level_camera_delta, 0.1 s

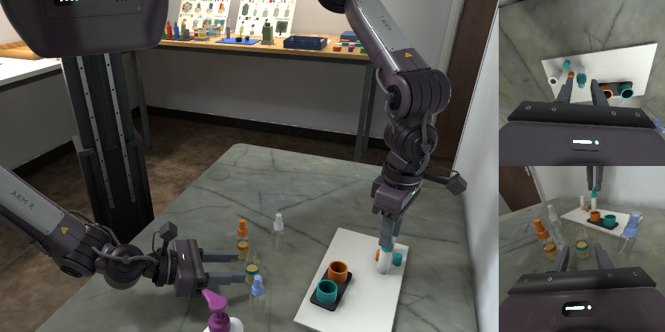R -35 529 563, 93 26 26, 27 0 -96, 48. L 265 472 585, 0 100 0, -64 0 -77, 34. Base. Camera 573, -1 47 88, 100 1 0

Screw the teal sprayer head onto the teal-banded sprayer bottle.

R518505506500500500500 L501517501500500500500 B500500500
